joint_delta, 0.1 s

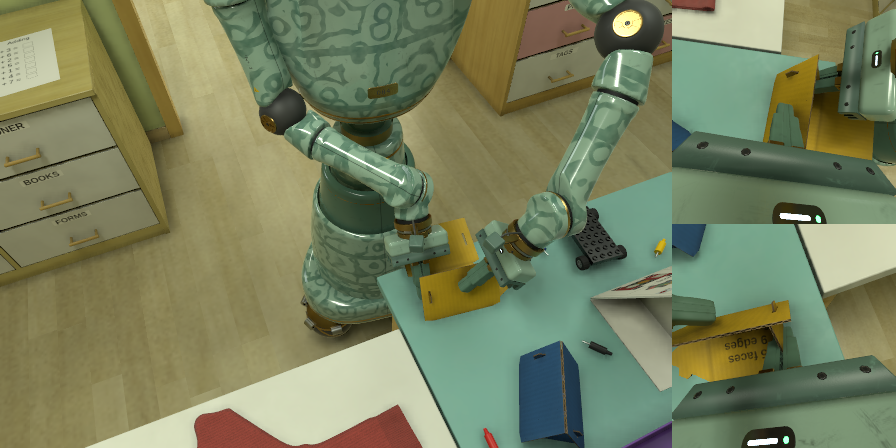R joints 14 -5 -42 75 137 71 29, 454 -3 758, 58 1 -82, 1 -100 0, 1. L joints 78 20 -126 65 -37 32 -98, 488 65 810, 0 -61 -79, -100 -1 1, 0. Torso joints 399. Base. Camera 940 -218 1676, -60 7 -80, 21 97 -7

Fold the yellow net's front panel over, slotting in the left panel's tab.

R493512509527529490494499 L528514471465519556453501 B500500500
